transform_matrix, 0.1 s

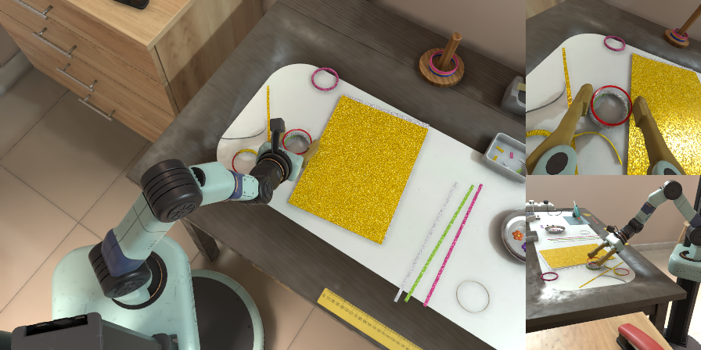R 294 -363 41, 66 -50 -56, -61 -80 1, 64. Camera -171 -233 954, 40 -4 -92, -18 -98 -3
matrix: 0.451 -0.606 0.655 0.294 -0.338 -0.795 -0.503 -0.363 0.826 0.005 -0.564 0.041; gripper: 0.064

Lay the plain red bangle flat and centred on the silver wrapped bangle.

matrix: 0.447 -0.606 0.658 0.294 -0.338 -0.796 -0.503 -0.362 0.828 0.003 -0.560 0.039; gripper: 0.060
